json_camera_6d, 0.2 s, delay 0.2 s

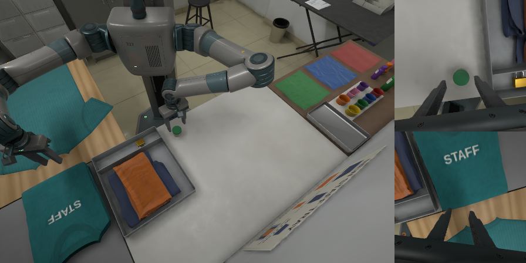R -592 121 793, -1 52 85, -99 12 -8, 46. L -106 -32 997, -1 52 85, -83 47 -29, 74. Base. Camera 1715, 1 -52 -85
{"right": {"position": [-0.592, 0.121, 0.793], "rotation": [0.145, 0.846, -0.514, -0.989, 0.120, -0.081], "gripper": 0.046}, "left": {"position": [-0.106, -0.032, 0.997], "rotation": [0.555, 0.713, -0.428, -0.832, 0.470, -0.295], "gripper": 0.074}, "base": [0.000, 0.000, 0.000]}

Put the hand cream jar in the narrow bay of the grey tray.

{"right": {"position": [-0.591, 0.121, 0.793], "rotation": [0.145, 0.846, -0.514, -0.989, 0.120, -0.081], "gripper": 0.046}, "left": {"position": [-0.107, -0.018, 1.020], "rotation": [0.555, 0.713, -0.428, -0.832, 0.471, -0.294], "gripper": 0.074}, "base": [0.000, 0.000, -0.001]}
